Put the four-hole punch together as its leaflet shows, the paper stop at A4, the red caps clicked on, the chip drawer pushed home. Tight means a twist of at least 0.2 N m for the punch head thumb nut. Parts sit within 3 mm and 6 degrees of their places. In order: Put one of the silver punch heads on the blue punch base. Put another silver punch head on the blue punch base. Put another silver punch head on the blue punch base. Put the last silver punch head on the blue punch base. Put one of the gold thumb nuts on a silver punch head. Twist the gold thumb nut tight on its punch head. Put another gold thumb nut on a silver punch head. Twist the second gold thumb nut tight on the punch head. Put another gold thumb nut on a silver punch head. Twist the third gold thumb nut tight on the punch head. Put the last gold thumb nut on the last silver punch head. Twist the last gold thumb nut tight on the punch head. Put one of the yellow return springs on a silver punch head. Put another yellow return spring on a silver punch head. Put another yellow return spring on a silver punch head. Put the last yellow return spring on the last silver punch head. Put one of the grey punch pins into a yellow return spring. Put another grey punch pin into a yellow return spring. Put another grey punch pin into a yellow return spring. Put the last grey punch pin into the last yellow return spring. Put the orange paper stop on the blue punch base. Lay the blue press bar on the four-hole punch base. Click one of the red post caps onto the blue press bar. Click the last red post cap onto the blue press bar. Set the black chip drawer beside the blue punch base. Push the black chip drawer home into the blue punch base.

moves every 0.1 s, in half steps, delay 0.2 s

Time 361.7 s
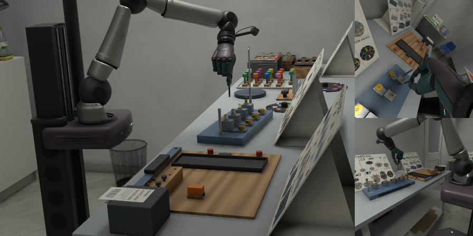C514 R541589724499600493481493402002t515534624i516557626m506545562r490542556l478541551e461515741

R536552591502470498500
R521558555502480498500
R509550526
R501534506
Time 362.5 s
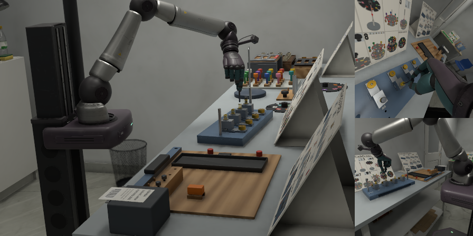C514 R552601748500600493509493401002t515534624i516557626m506545562r490542556l478541551e467522750

R498500498
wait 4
R497498495
hold
hold
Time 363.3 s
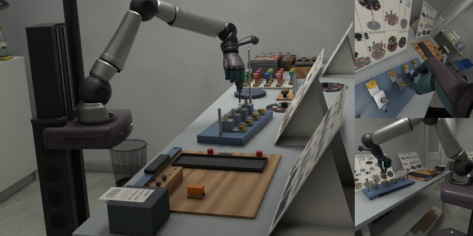C514 R552602748501600493509493401002t515534624i516557626m506545562r490542556l478541551e468522750

R496498497
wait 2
R496500497502500500500
R497502495504500501500
R497506495
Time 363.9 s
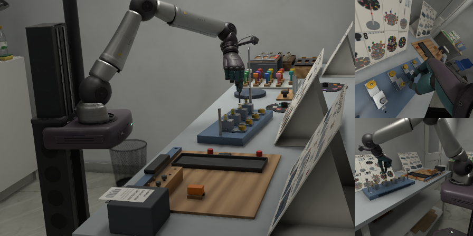C514 R552602748501600493509493401002t515534624i516557626m506545562r490542556l478541551e467522750

R499512496
R498518498
R498520498
R498516498
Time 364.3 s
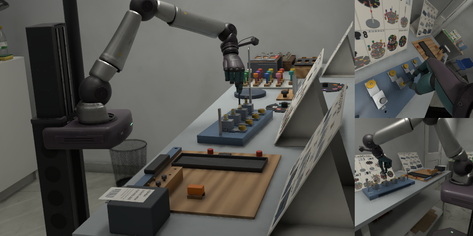C514 R551603748500600495509495401002t515534624i516557626m506545562r490542556l478541551e468522750

R498512498
hold
hold
hold
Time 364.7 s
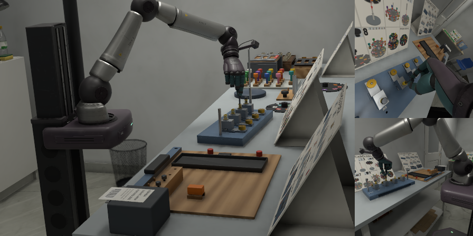C514 R552606748500600495509495401002t515534624i516557626m506545562r490542556l478541551e468523750

R496498499
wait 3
R498498500
R500500500t502514496r500501499
R500502500
R500504500
R498504500
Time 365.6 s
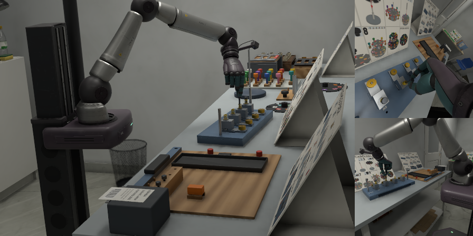C514 R552607748500600495509495401002t515534624i516557626m506545562r490542556l478541551e468523750

R498504498
R496506497
R496506497
hold
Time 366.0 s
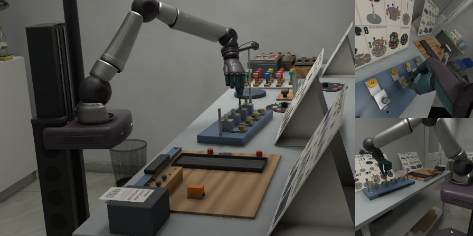C514 R552608748500600495509495401003t515534624i516557626m506545562r490543556l478541551e469523750

hold
hold
hold
hold
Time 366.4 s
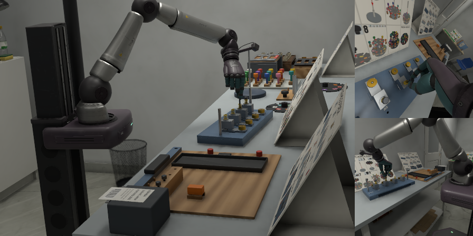C514 R552608748500600495509495401003t515534624i516557626m506545562r490543556l478541551e469524751

R498506500
R498514500
R498522500
R498522498
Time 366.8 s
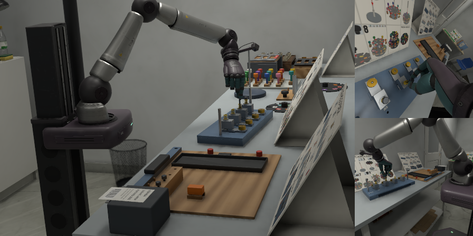C514 R552609748500600495509495401003t515534624i516557626m506545562r490543556l478541551e469524751

R498520498
R498514498
R498510498
hold
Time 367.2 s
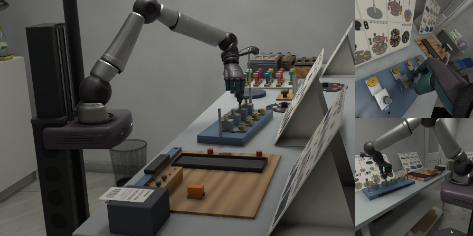C514 R552612748500600495509495401003t515534624i516557626m506545562r490543556l478541551e470525751

hold
hold
Rt502511496i502490496
Rt501504499i501496499
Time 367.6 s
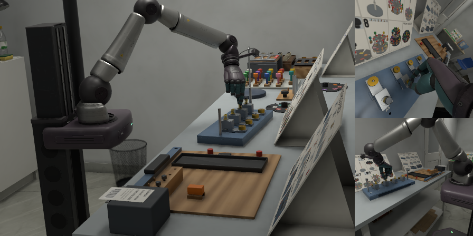C514 R552614748500600495509495401003t515534624i516557626m506545562r490543556l478541551e471525752

Rt500499500i500501500
Rt499497500i499503500
Rt500495500i499505500
Rt500492500i499510499m500499505r500500503l500500503
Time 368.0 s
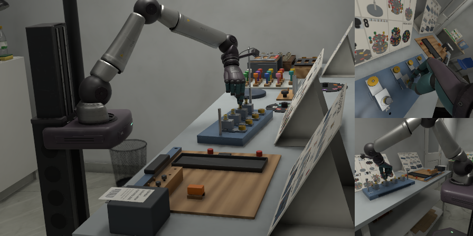C514 R552614748500600495509495401005t515532624i516559626m506545562r490543556l478541551e471525752

Rt500496500i499507499m500499504r500499503l500499503
Ri500504500m500499508r500498507l501498506
Rm500500505r500499503
Rr500500502l500500503
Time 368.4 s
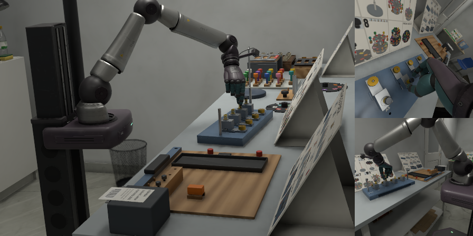C514 R552614748500600495509495401015t515526624i515567625m506544566r490542559l478541554e471525752

R496496499m500500502r500500502l500500502
R493484494m500500502
R488468487500504500500m500500502r500500502
R471454463500510500500m500500502r500500502l501500501
R452452437500518500500
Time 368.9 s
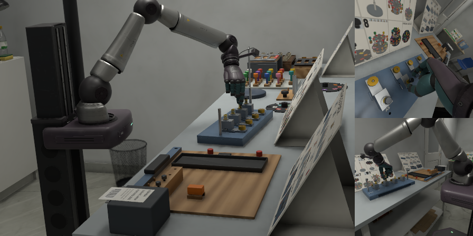C514 R552613748500600495509495401014t515526624i515568626m507544572r490541563l478539558e470525751

R430462406500526500500m500500502
R413476388500532500500r500499501
R407490377500536500500
R404496372500536500500
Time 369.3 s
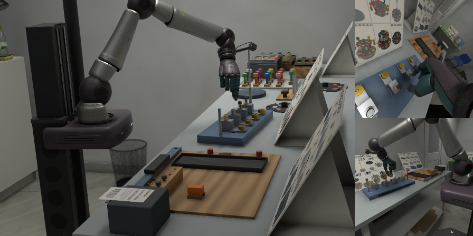C514 R545606739500600495501495400014t515526624i515567626m507544574r490541565l479539559e465519747

R407498368498536502500
R409498367498536502500
R413498366498538502500
R416498364500538500500
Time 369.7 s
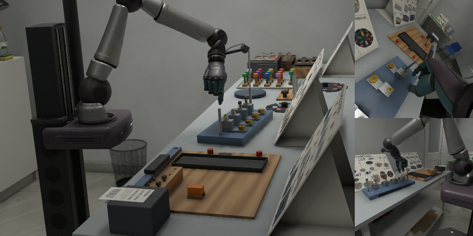C514 R530605719499600495480495402014t515526624i515567626m507544575r490540566l479539559e456513739

R420500363500538500500
R421500359500538500500
R425498358500538502500
R430498355500538502500e506498462
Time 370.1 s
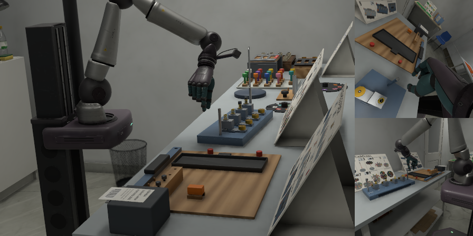C514 R516605696498600495460495409014t515526624i515567626m507544575r490540566l479539559e451509733

R434498354498538500500
R437500352498538500500
R441500351498538500500
R443500349498538502500
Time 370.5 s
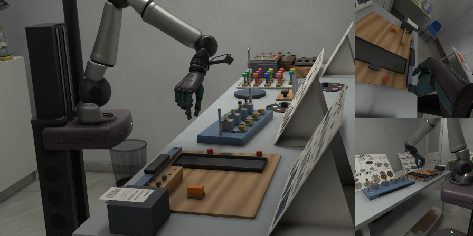C514 R504605672496600496441495420014t515526624i515567626m507544575r490540566l479539559e451509727

R448498348498538502500
R452498347498538500500
R456498346500538500500
R461498345500538500500
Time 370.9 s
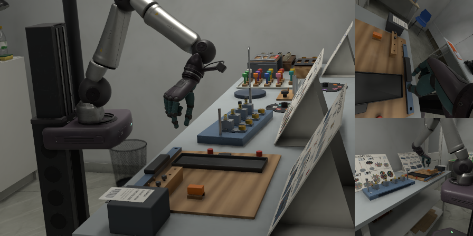C514 R495605648495600496425494435014t515526624i515567626m507544575r490540566l479539559e459512720

R464500346498538500500
R469500344498536500500
R471504345498536500500
R472512347500536500500
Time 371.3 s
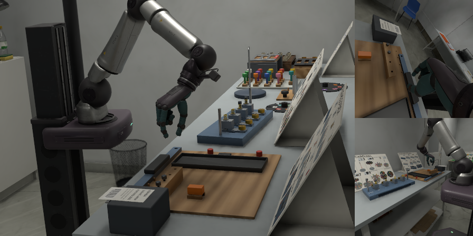C514 R489605622494600498412493453014t515526624i515567626m507544575r490540566l479539559e471520707

R477534365498532500500
R482556390498526500500
R488564430498516500500
R493560464
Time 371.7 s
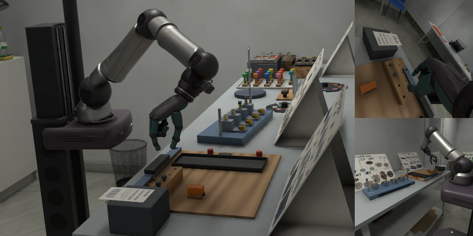C514 R484607596493600499404493472014t515526624i515567626m507544575r490540566l479539559e478535686

R497542487
R498526498e500510488
hold
R498504502
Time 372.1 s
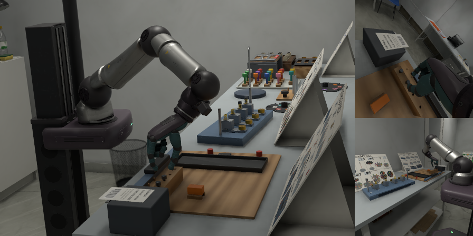C514 R483617587493600499402493479014t515526624i515567626m507544575r490540566l479539559e480545676

hold
R498500502
R500500502500502500500
hold
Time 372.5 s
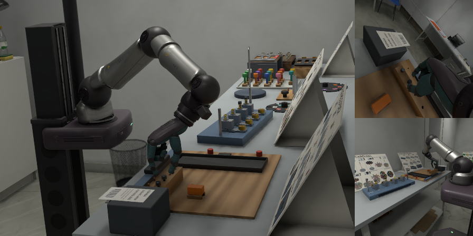C514 R483619587493600499402493479014t515526624i515567626m507544575r490540566l479539559e480546675

hold
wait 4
R499496504
hold
hold
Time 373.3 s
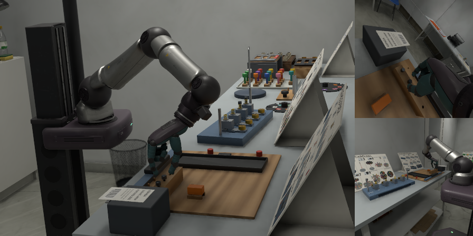C514 R483619587493600499402493480014t515526624i515567626m507544575r490540566l479539559e480546675

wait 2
R499506504
R499514504
R499520506500498498500
R499520504
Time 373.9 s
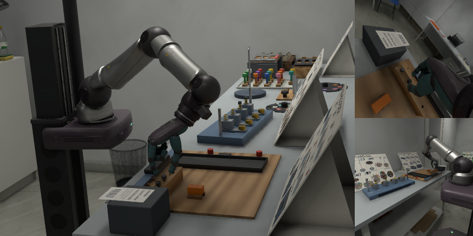C514 R483619587493600499402493480014t515526624i515567626m507544575r490540566l479539559e480546675

R499512504
hold
hold
hold
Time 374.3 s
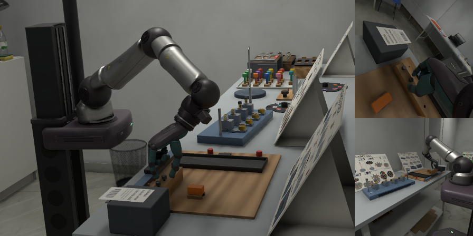C514 R483622588494600499402494479014t515526624i515567626m507544575r490540566l479539559e481546675

Rt500505500i500494500
hold
Ri500494500
Rt500504500i501493500
Rt500504500i501494500
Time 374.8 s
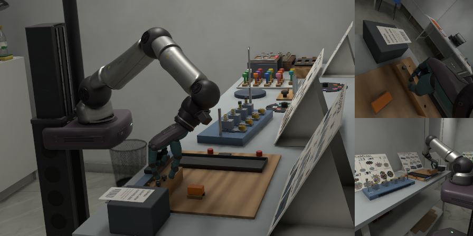C514 R483623588494600499402494479009t515530624i515563626m507544575r490540566l479539559e481546675

Rt500504500i501495500
Rt500501500i501496499
Rt500506498i501491497m500500499r500500499l500500499
Rt501511496i502486494m500500497r500500497l500500497
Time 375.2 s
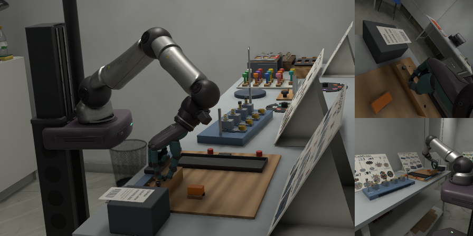C514 R483623588494600499402494479004t515533625i516559627m507544575r490540566l479539559e481546675

Rt501514495i502484494
Rm500500497r500500497
R500494502t502513496m500500497r500500497l501501498
R500486502t502508497i502489496m500500497l501501498
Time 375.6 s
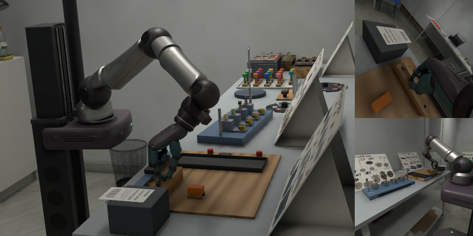C514 R483623588494600499402494479002t515534624i516557626m507544572r490540563l479539557e481546675

R500472502t501505499i501492498m500500497r500500497l501501498
R500458502m500500497r500501497l500500498
R500444502t501507498i502491497m500500497l500500498
R500432502t501506498i501493497m500500497l500501498
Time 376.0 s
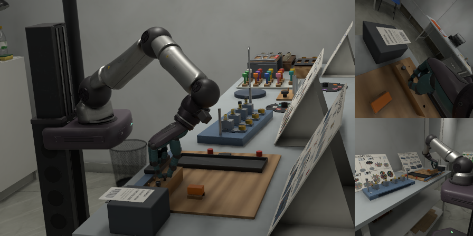C514 R483621588494600499402494479002t515533624i516557626m507544569r490540560l479540555e480546675

R499420504t501507498r500502499
R500406510500498500500i501494498
R510392533500488500500
R522386560500476500500
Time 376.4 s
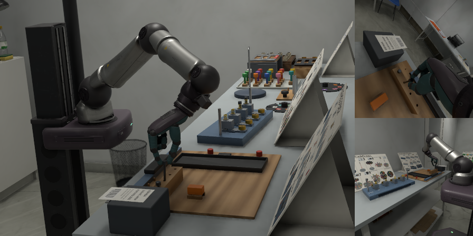C514 R483611588494600499402494479003t515532624i516557625m507544565r490541558l479541552e479542677

R537404596500462500500
R548434624500452500500
R556466644500446502500t501508498i501492498l500500501
R561486651500442502500t501509497i501491497m500501499l500499500
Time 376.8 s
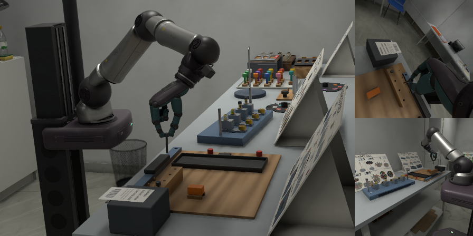C514 R487594596494600498405494468003t515533624i516557626m507544565r490542558l479541552e476532687

R560496653500440500500t501510497i501489496r499500499l500500499e428428610
R561498651500440500500t502512497i502488496m500501499r499501499
R561498651500440500500t502513496i502487495m500500499
R563500652500440500500t502515495i503486495r500501499
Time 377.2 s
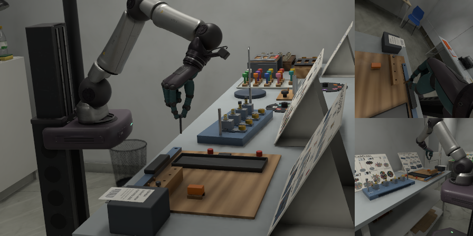C514 R497589620494600496420493440003t515533624i516557626m507545564r490542557l478541552e467518709

R562500654500440500500t501512496i502488496
R561500651502440500500t501507498i501492498
R559498651502440500500t501505499i500493498
R559500649502440500500m500500501r500499501l500500501
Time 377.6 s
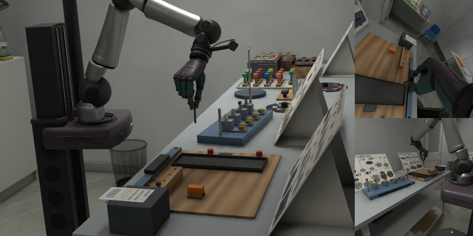C514 R507589645496600494446493416002t516534624i517557626m507545563r490543556l478542551e454510721

R559500651500440500500
R561500651500440500500t500507498
R561498651500438498500
R561498651502440498500
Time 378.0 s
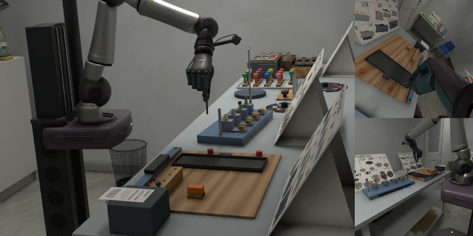C514 R518589670498600493478493403003t516533624i516557626m507545564r490542557l478542552e444506726

R559498649502440498500
R559500649502440500500
R561502649500440500500
R560506647500440500500
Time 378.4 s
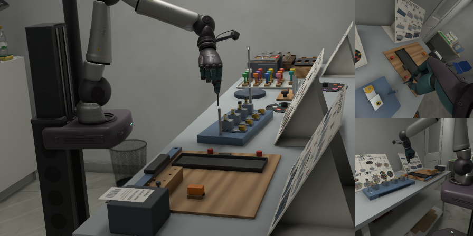C514 R528589695501600493512493401003t515533624i516557626m507545564r490542557l478542552e440506728

R554524634500446500500
R544544613502454498500t501507498m500500501
R529558575502468498500t501509498i501491497l501500500
R516558542t501510497i502489496m500500499
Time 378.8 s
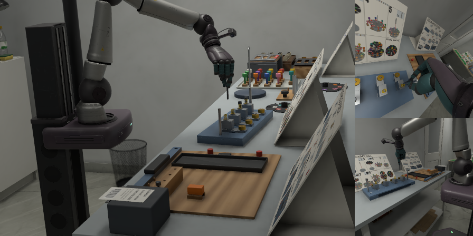C514 R539591720503600493545493411003t515533624i516557626m507545564r490542557l478542552e442506731

R505542515500492500500t501512497i502488496r500501499l500500499
R499526504t501507498i501493498
R498512500i501494498
Rt501506498m500500501r500500501l501500501
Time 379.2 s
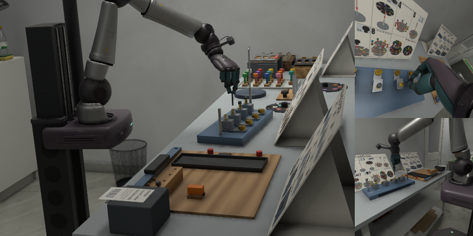C514 R543600730504600494557493418003t515533624i516557626m507545564r490542557l478541552e447508734

Rr500499501
R498500498
hold
hold
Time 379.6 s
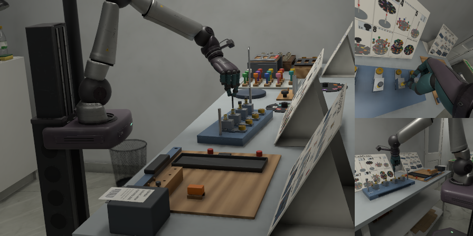C514 R543602730504600494558493419003t516533624i516557626m507545564r490542558l479541552e448509735

hold
hold
R496498497
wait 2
R497500493502500500500
R498502491504500501500
R498506491
R497510493
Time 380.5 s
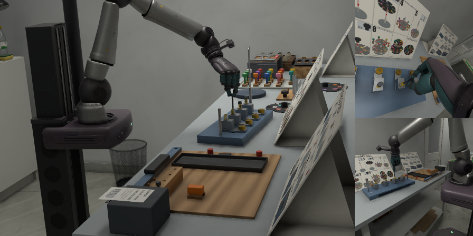C514 R543602730504600494558493419003t516533624i516557626m507545565r490542558l479541552e448509735

R496516497
R498518498
R498516498
R498512498
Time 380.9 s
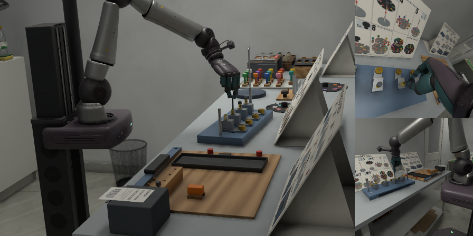C514 R543604729503600496558495418003t516533624i516557626m507545565r490542558l479541552e448509735

hold
hold
hold
hold
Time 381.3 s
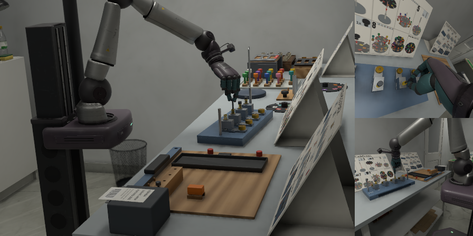C514 R543606729503600496558494418003t516533624i516557626m507545565r490542558l479541552e450509735

R498500500
hold
R498502502
R498504500
R496506499
R496506499
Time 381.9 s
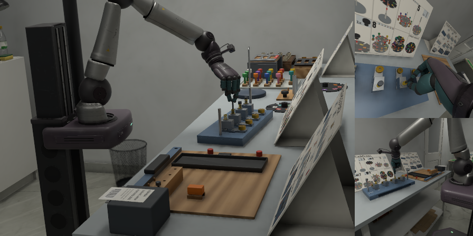C514 R543607729503600496558494418003t516533624i516557626m507545565r490542558l479541552e450509735

R496506499
R498506500
hold
hold
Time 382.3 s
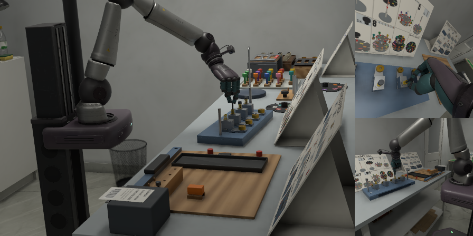C514 R543608729503600496558494418003t516533624i516557626m507545565r490542558l479541552e450509736

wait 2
R498506498
R498514498
R498520498
R498522500
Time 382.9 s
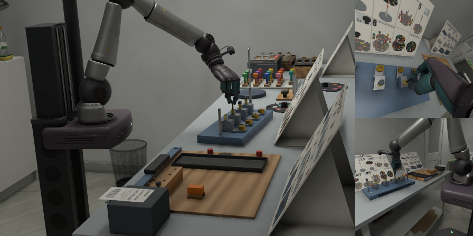C514 R543609729503600496558494418003t516533624i516557626m507545565r490542558l479541552e451510736

R496520499
R496516499
R498510498
hold
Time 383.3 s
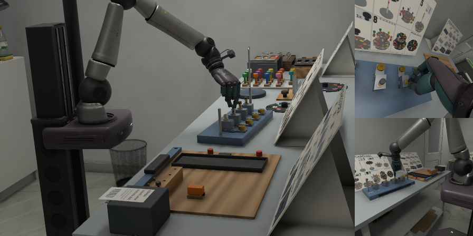C514 R543612729503600496558495418003t516533624i516557626m507545565r490542558l479541552e453511737

hold
hold
hold
Rt500505499i501495499
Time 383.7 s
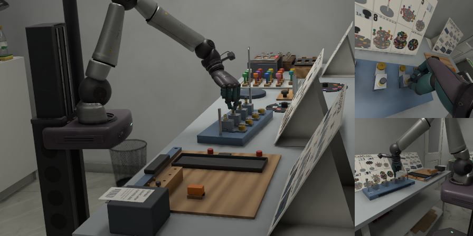C514 R543614729503600496558494418003t516533624i516557626m507545565r490542558l479541552e453511737

Rt500502500i500498500
Rt500499500i500501500
Rt500497500i499503500
Rt500495499i499505499
Rt500492500i499510499m500500502r500498503l500499502
Rt500496500i500507499m499499507r500497504l501497503
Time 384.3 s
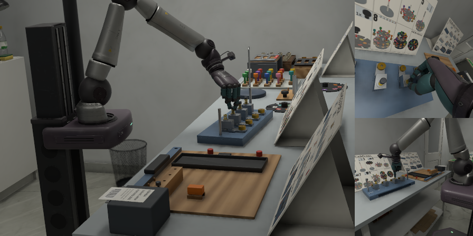C514 R543614729503600496558494418006t515531624i516559626m507545565r490542558l479541552e453511737

Rt500499501i500504500r500499506l501498503
Rt500501500m499501504l501498503
Rt500501500m500500502r500501503l500500502
R496496499m500500502r500500502l500500502
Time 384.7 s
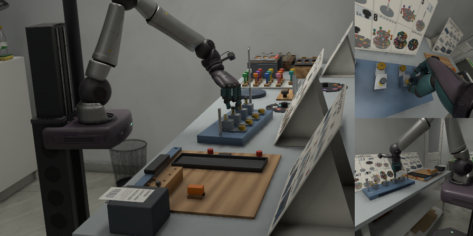C514 R543614729503600496558494418015t515526624i515567625m506544570r490540562l479539555e453511737

R496480497m500499503r500500502
R494460491500504500500m500500502l500500502
R486434469500512500500
R475420442500522500500
